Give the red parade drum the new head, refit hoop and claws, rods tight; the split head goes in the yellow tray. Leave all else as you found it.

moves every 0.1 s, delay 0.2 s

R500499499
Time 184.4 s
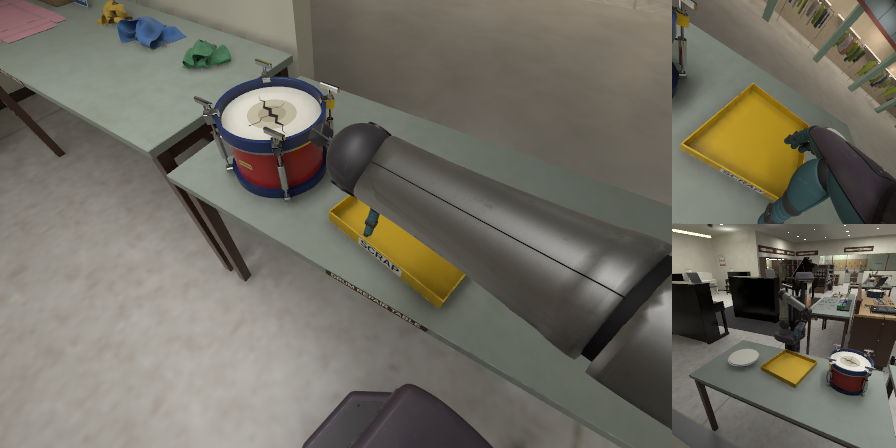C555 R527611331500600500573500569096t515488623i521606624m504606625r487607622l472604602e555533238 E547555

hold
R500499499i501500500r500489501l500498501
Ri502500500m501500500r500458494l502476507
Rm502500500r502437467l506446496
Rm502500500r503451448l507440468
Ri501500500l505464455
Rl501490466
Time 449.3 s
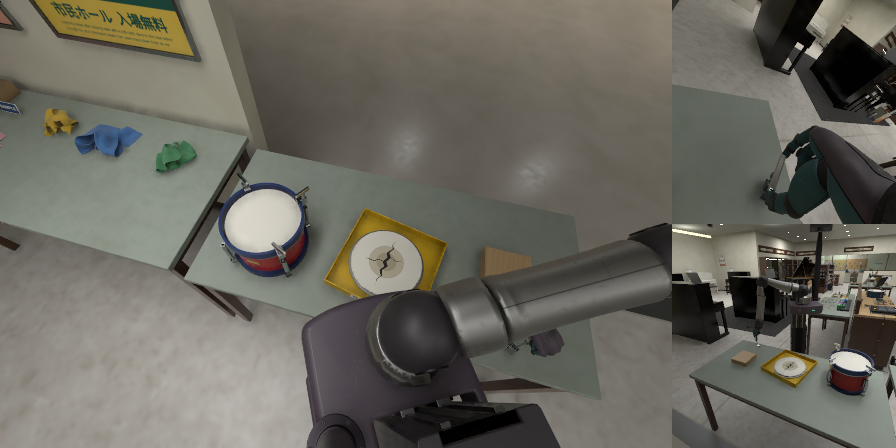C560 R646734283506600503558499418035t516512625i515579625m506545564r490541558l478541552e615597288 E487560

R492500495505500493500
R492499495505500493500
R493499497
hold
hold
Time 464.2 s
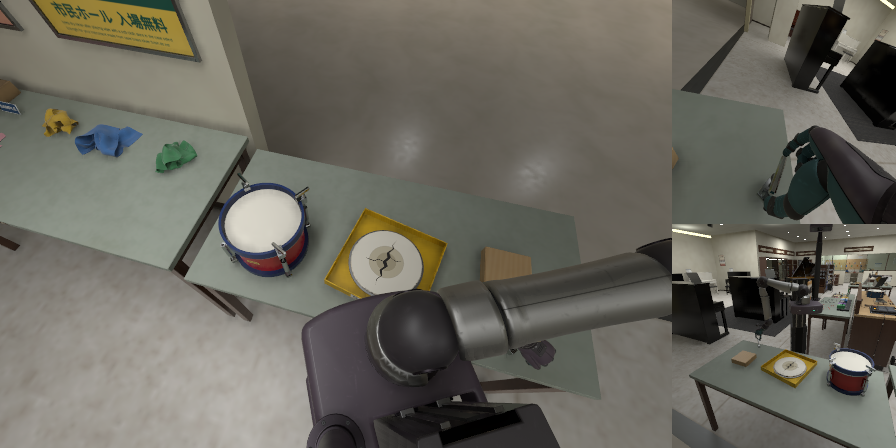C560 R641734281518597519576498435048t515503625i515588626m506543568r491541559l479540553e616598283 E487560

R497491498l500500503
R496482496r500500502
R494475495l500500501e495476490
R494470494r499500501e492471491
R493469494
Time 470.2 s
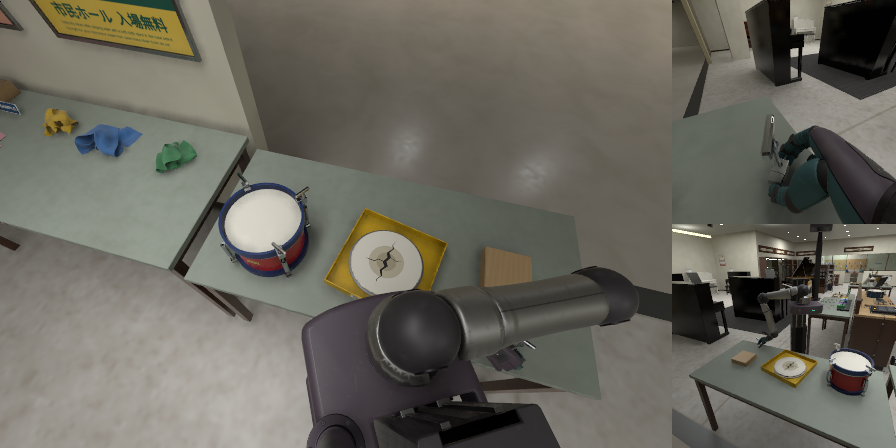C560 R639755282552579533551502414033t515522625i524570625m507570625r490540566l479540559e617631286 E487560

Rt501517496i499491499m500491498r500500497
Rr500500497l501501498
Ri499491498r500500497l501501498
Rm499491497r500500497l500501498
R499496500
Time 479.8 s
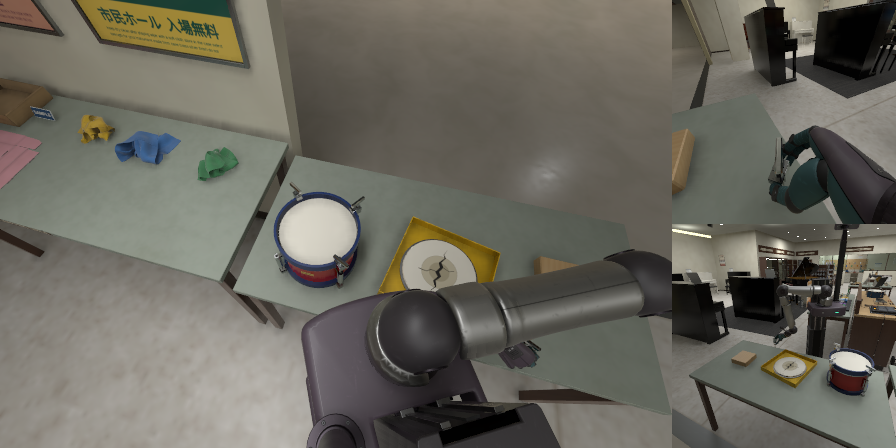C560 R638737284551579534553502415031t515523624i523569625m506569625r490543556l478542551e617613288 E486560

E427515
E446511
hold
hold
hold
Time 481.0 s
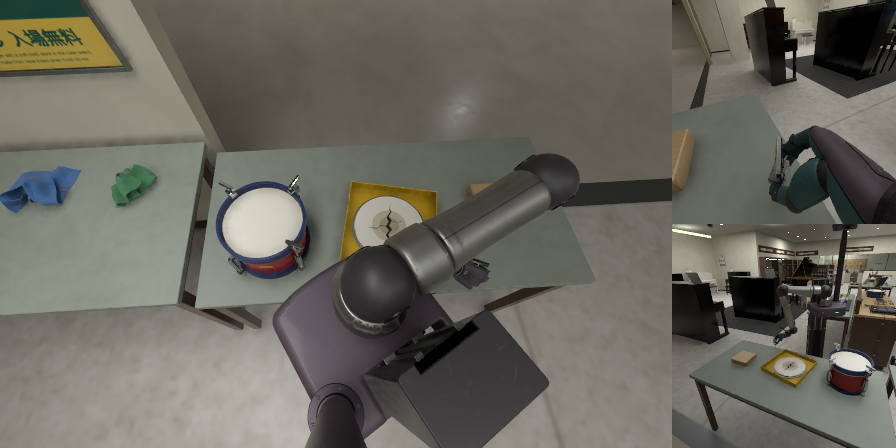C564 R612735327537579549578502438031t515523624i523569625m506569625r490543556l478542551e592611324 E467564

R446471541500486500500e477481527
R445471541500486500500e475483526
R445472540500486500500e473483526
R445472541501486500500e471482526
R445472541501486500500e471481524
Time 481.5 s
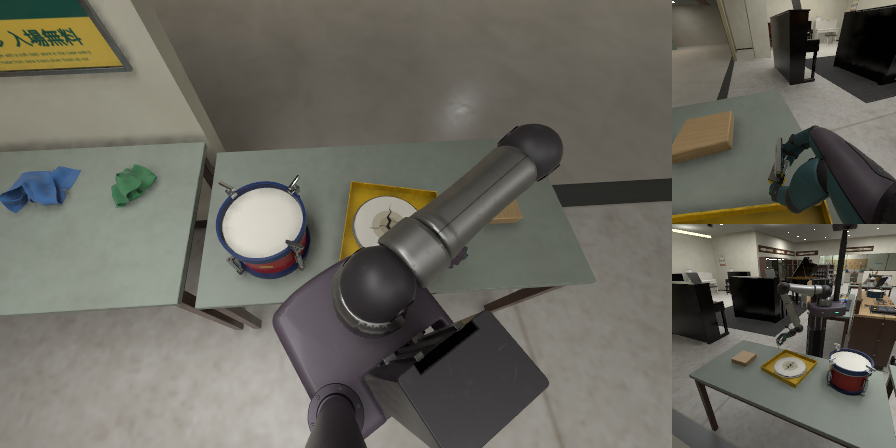C564 R591724343528579555588502453031t515523624i523569625m506569625r490543556l478542551e582603335 E467564

R445471541501487500500e470480522
R445471541500487500500e469479520
R445471541500487500500e467478519
R445471541500486500500e468478516
R445472540500486500500
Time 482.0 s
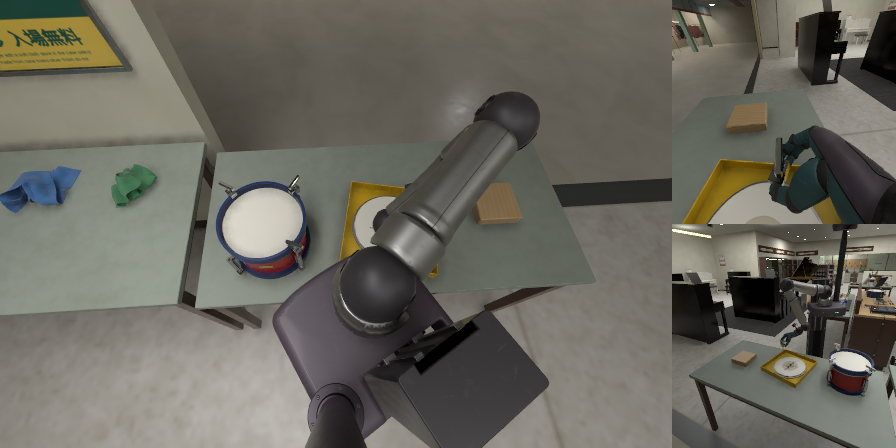C564 R569712360517579559595502470031t515523624i523569625m506569625r490543556l478542551e570595344 E467564

R446472540500486500500
R446471541501486500500
R446471541501486500500e470478508
R445471541500486500500e473479505
R446471541500486500500e472480504
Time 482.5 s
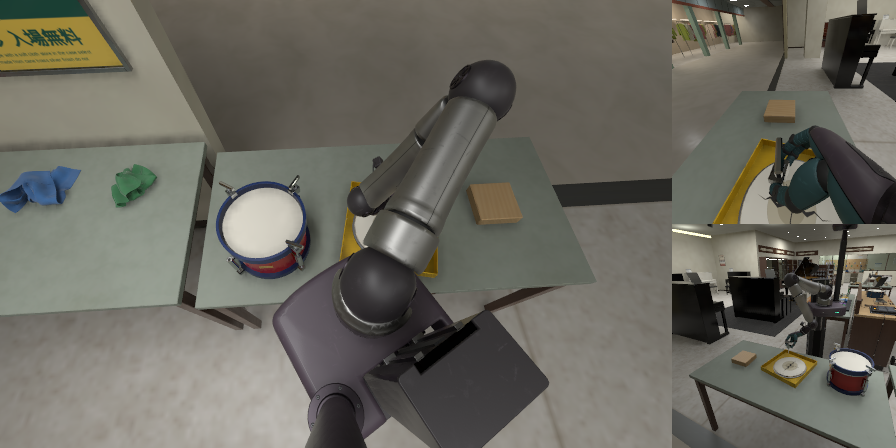C564 R547701377506579561599502488031t515523624i523569625m506569625r490543556l478542551e557585349 E467564

R446471541500486500500e474480502
R446471540500486500500
R446471541501486500500
R446471540501487500500t500517496m500491497
R446472539501486501500
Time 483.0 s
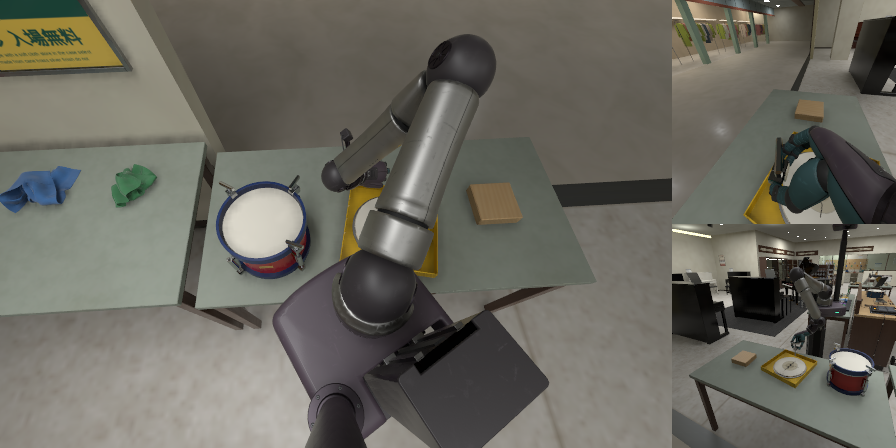C564 R525690393494579561600501508031t515523624i523569625m506569625r490543556l478542551e547577350 E467564

R448473536500485500500e482489500
R450475531500483500500
R454477523500480500500
R457480515501477500500
R460484505501474501500
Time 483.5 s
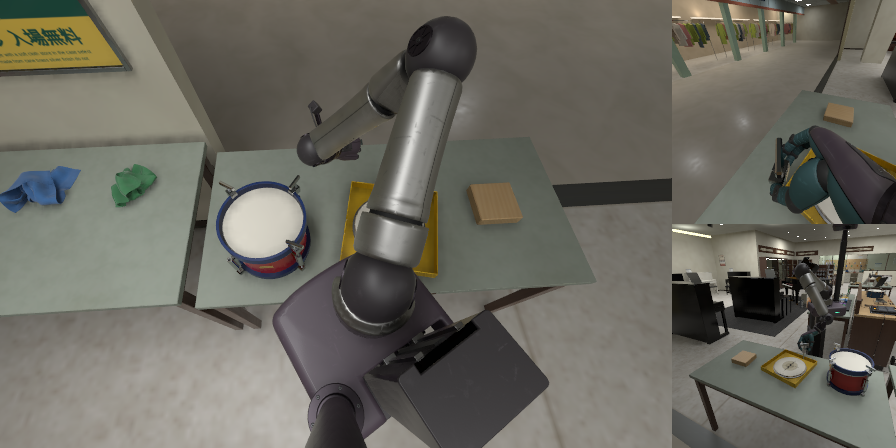C564 R503680408482579559596501528031t514523624i523569625m506569625r490543556l478542551e539573350 E467564

R463487496500471501500
R468491487500468500500e512489489
R471494479500466500500
R473497473500464500500
R474498469500462500500t502517496
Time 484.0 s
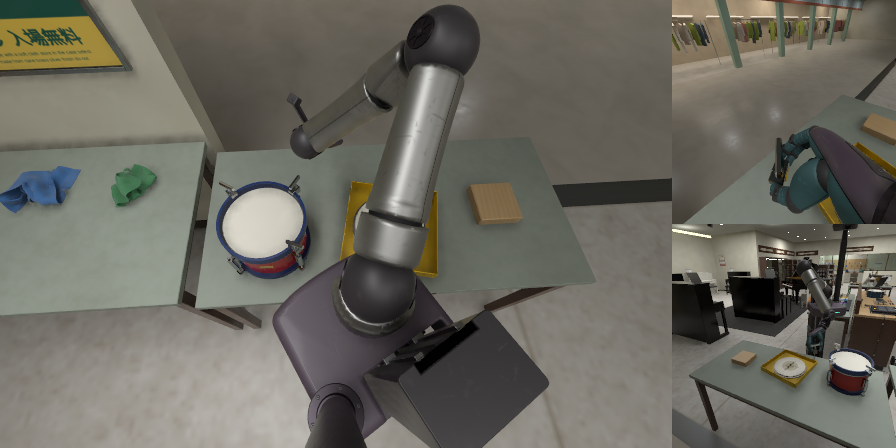C564 R487674409461579548579502562031t514523624i523569625m506569625r490543556l478542551e541568346 E467564

R474499468500461500500
R474499467500461500500
R474499467500461501500e531507490
R473499467500461501500e532511492
R473499468500461501500e532516494
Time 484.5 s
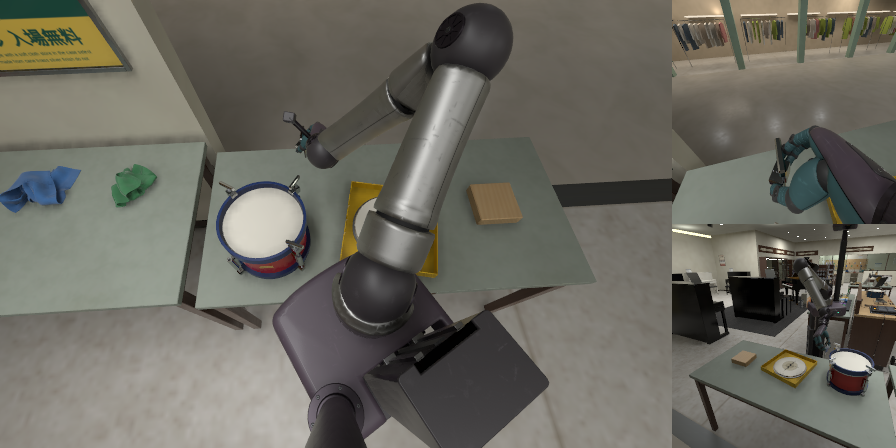C564 R475674396443579522537501593031t513523624i523569625m506568625r490543556l478542551e550566342 E467564

R473500468500461500500t504518496
R473501469500461500500
R472501468500461500500
R472503468500461501500
R472504468500461501500
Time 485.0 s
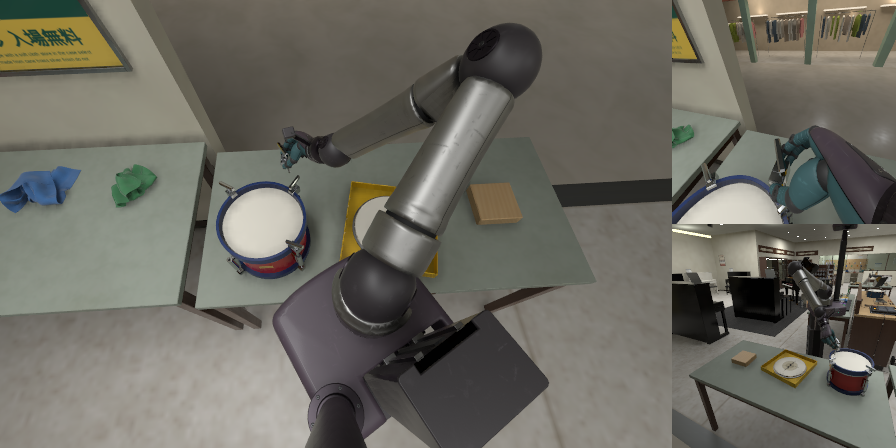C564 R464675383440579489484502599031t515523625i523569625m506568625r490543556l478542551e560573341 E467564

R471505469500461501500
R470505469500462501500
R469506468500462500500
R469506467500462500500
R469506466500461500500
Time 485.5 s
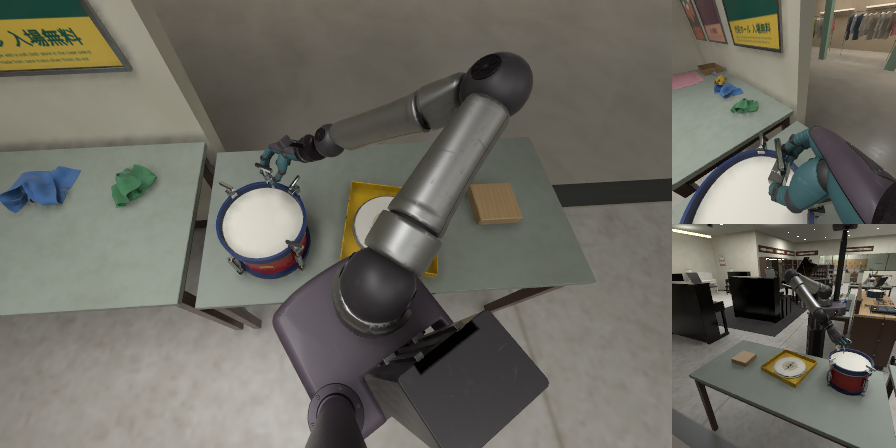C564 R452677369454579459435502576031t516523625i523569625m506568625r490543556l478542551e562587347 E467564

R469506466500461500500t501518496
R469506466500461501500
R469506466500462500500
R468506465500462500500
R468506465500462500500
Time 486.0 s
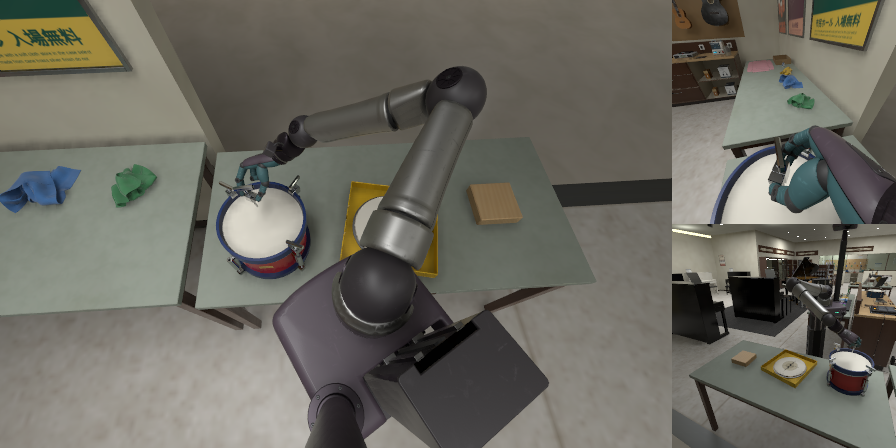C564 R441680355482579441405502532031t516523625i523569625m506568625r490543556l478542551e550599357 E467564

R468506464500461500500
R468506464500461500500
R468506463500461500500
R469506463500462500500
R469507462500462500500
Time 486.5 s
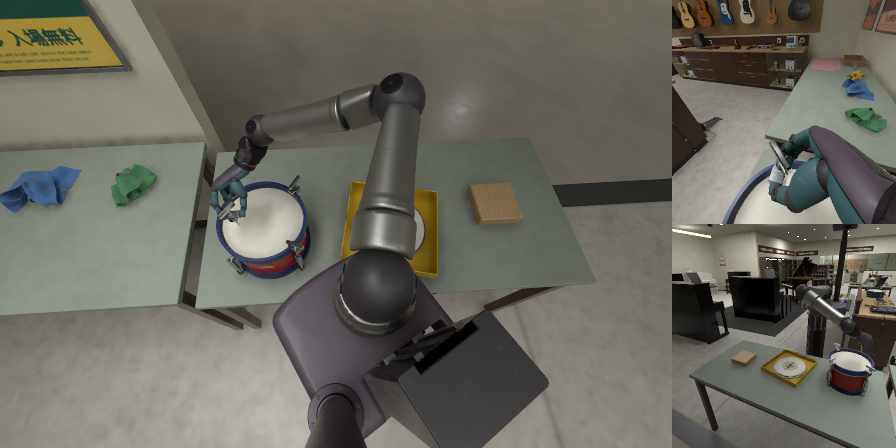C564 R430682341514579440402502479031t515523625i523569625m506568625r490543556l478542551e524607364 E467564

R470509463500462500500
R473517466500466500500
R478526472500472500500t500518495m500492497
R488534484500482500500e456530487
R498538495500490500500e476530491
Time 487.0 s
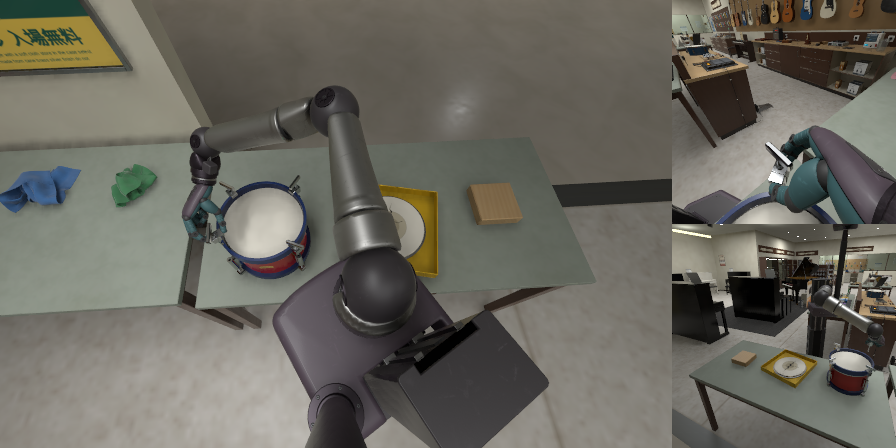C564 R419687328542579455425502434031t515523625i523569625m506568625r490543556l478542551e494614361 E467564

R505536503
R508531506
R507520505
hold
hold
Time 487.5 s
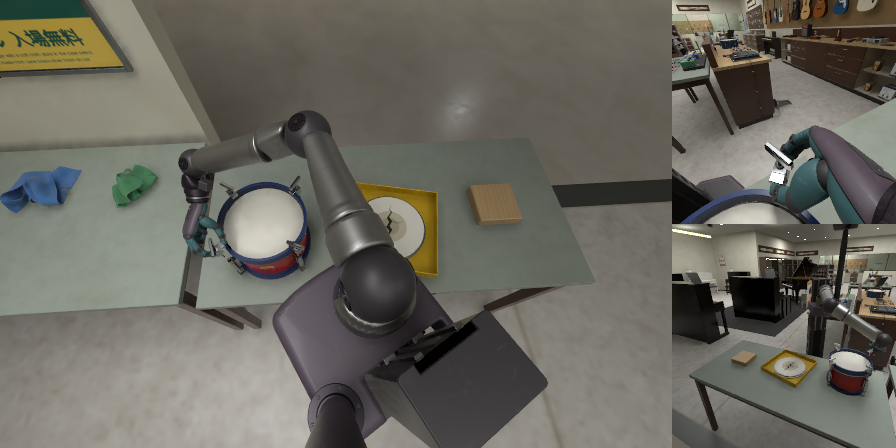C564 R418702327548579460434502425031t514523624i523569625m507569625r490543556l478542551e488625359 E467564

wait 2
R501499500
Rt502517496
R501501500499500500500
R502503501497501498500
R502506501495501497500
R503507502494501496500
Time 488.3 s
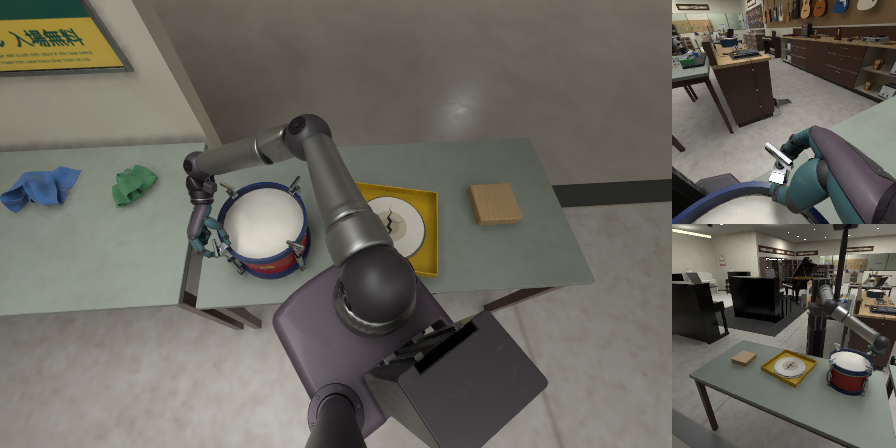C564 R419704327547578460434502425031t515523624i523569625m507568625r490543556l478542551e488626359 E467564

R503508502494501497500
R503508502495501499500
R503509501
R502509501498500501500
R501510500
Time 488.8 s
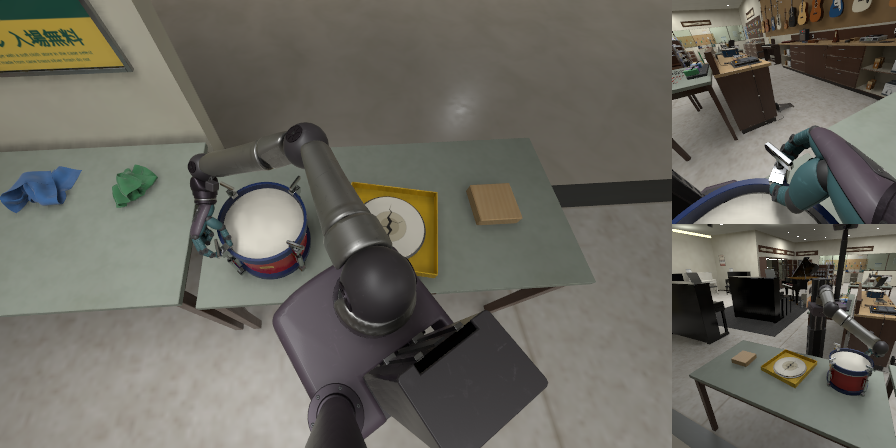C564 R419707328550573454433499426031t515523624i523569625m507568625r490543556l478542551e487631357 E467564

R501509499501500500500
R501507499501500499500
R501504499
hold
hold
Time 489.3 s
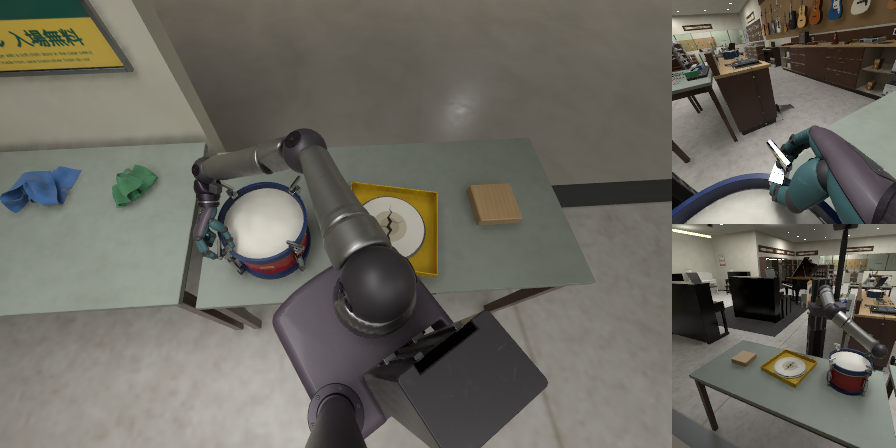C564 R419710328550573453433498426031t515523624i523569625m507568625r490543556l478542551e485633356 E467564

hold
Rt501509498i500496499m500496498
Rt499500500i500499500m500500501
Rt500498500i500502500m500502500
Rt499496500i500504500m500504500
Rt499491500i500510500m500510500r500499502l500499501
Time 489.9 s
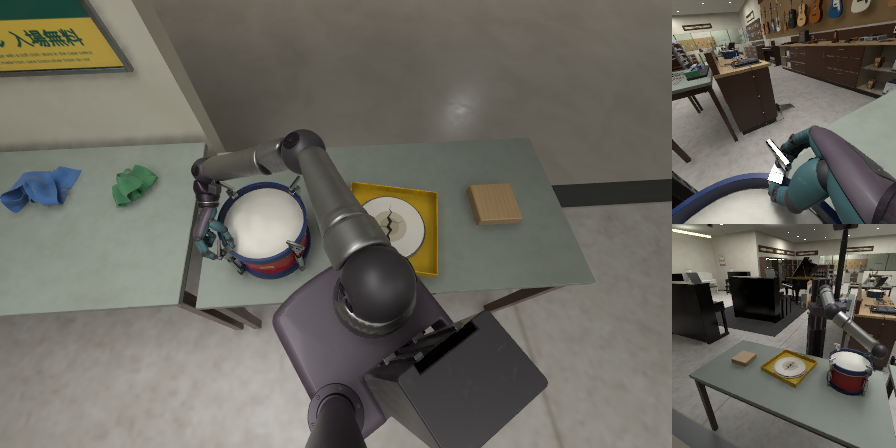C564 R419711328550573453433499426034t516521625i524570625m507570626r490543556l478542551e485634356 E467564

Rt499493500i500508500r500496503l500500503
Rt500496500r500499505l500499504
Rr500499503
Rm499500500r500501505l501498505
Rl501498503
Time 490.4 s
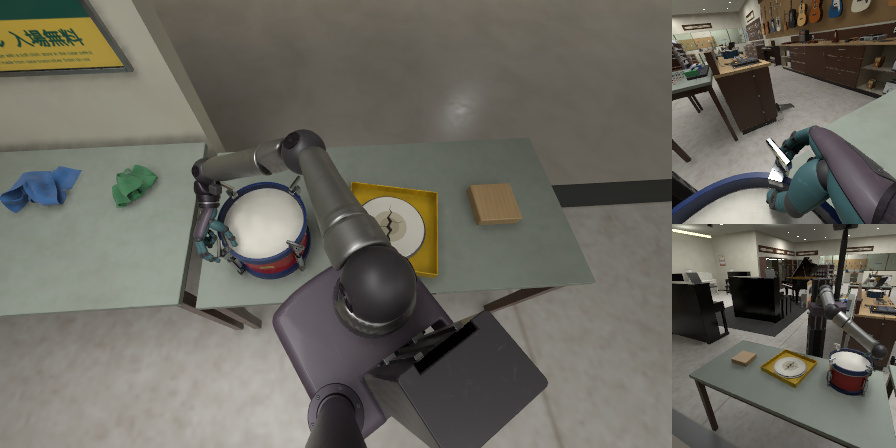C564 R419711328550573453433499426051t515514624i524579625m507579626r490541560l478541555e485634356 E467564

R500497501r500501503l501499503
R498494503t500501500r500500502
R494487506501500501500l500500501
R489480510r500499501
R487471512504500504500
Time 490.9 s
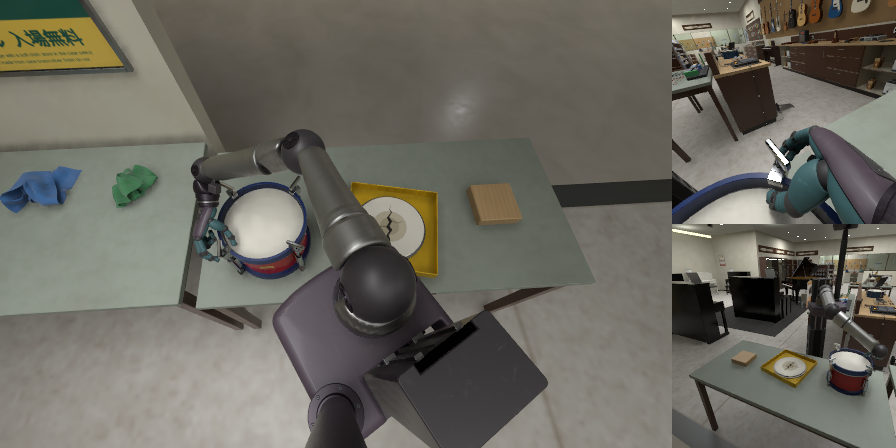C564 R418710329550573453433499426050t515514625i524579625m506579626r490541565l479539559e485633356 E467564

R488463511509501509500r500499501e511471509
R491463507514505513500
R496468502518510515500
R501477496521516515500
R505485492522521514500
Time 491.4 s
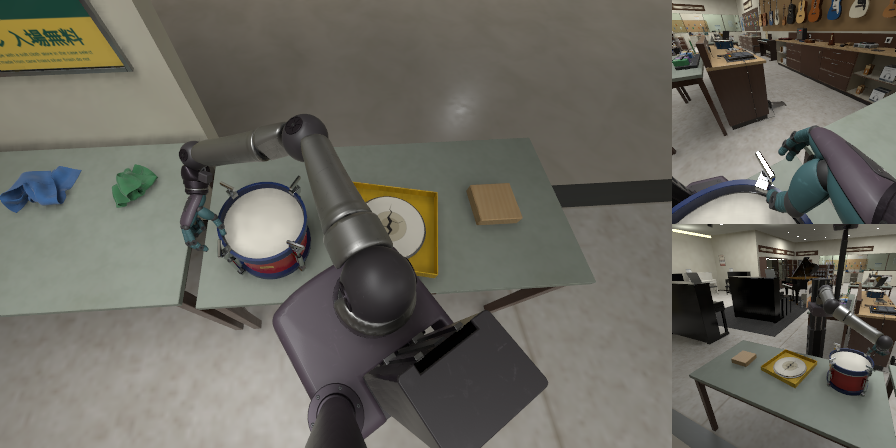C564 R413698333539584462430500429050t515514625i524579625m506579626r490540566l479539559e490621360 E467564

R507490489523525514500
R507493487524527514500
R506494486524527515500
R506495485523525514500
R506495487519521513500
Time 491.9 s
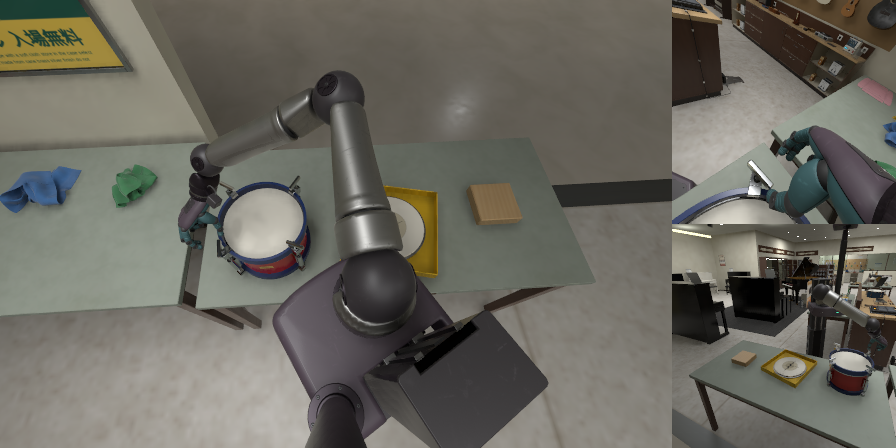C564 R413694330513598484410505456050t515514625i524579625m506579626r490540566l479539559e505597361 E467564

R504494491512514509500
R502495496506508506500
hold
hold
hold
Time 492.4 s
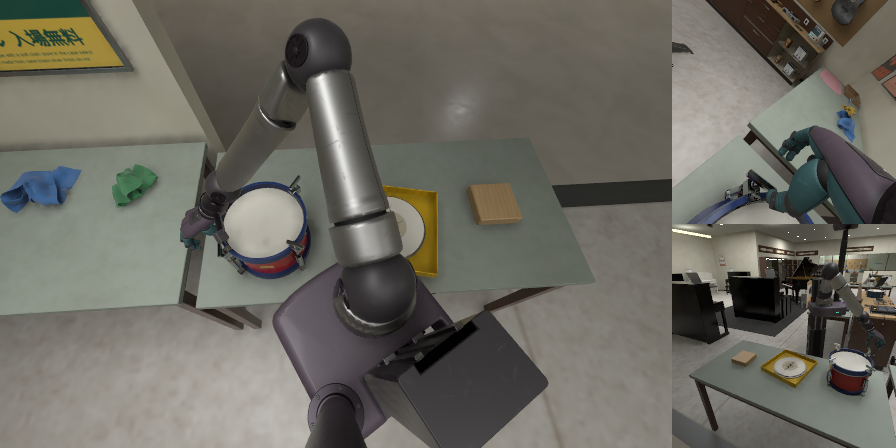C564 R414693328500600500403500475050t515514625i524579625m506579626r490540566l479539559e496574351 E467564

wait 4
R502499499
hold
hold
hold
R506503492
R510509486
R510517485
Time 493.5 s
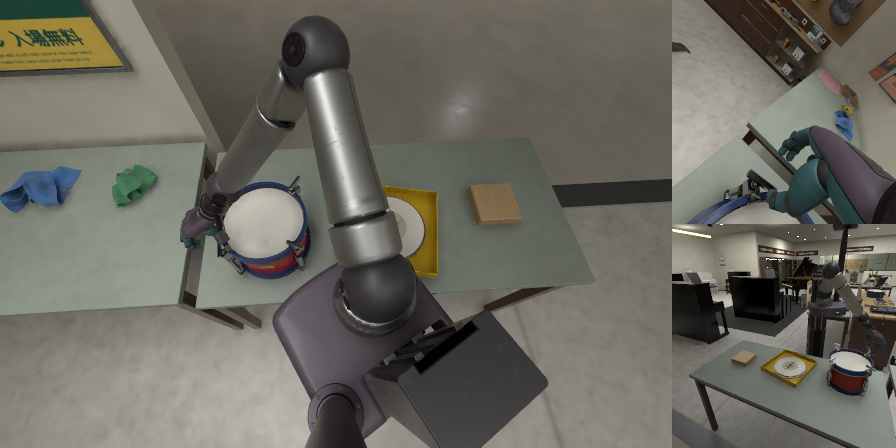C564 R414693328500600500403500475050t515514625i524579625m506579626r490540566l479539559e495573350 E467564

R507523489
R502520488
R497513484
R485506481
R474502483
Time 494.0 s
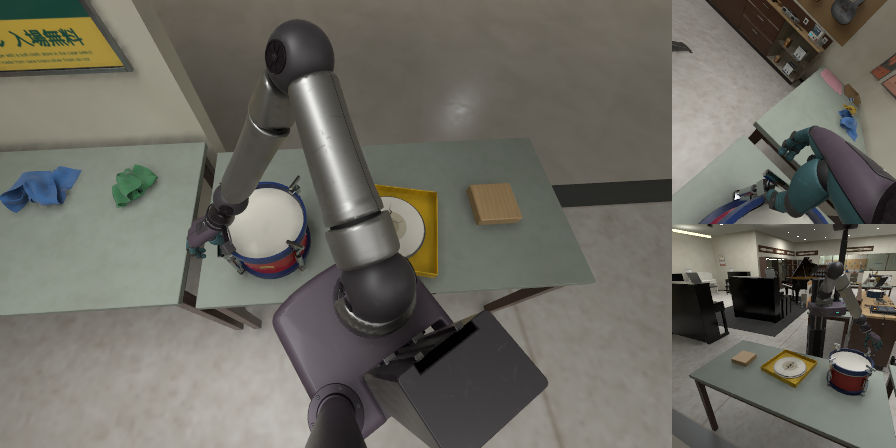C564 R417700323500600500403500475050t515514625i524579625m506579626r490540566l479539559e487574347 E467564

R467500495
R468499510
R478499525500501500500
R492499535t499505500
R511499534
